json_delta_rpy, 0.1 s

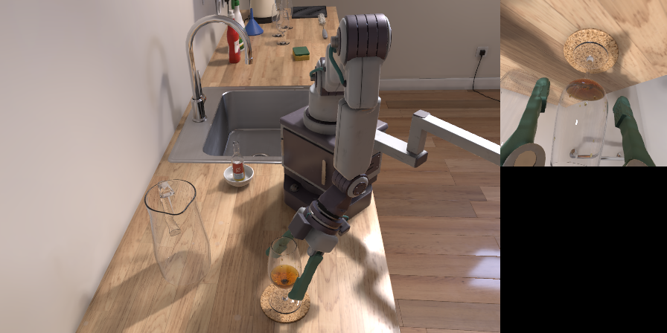R 315 184 91, 54 -19 -82, 33 94 1, 97. Camera 671 588 718, -48 -66 -58, -78 62 -6

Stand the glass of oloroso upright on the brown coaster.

{"arm": {"grip": 1.00}}
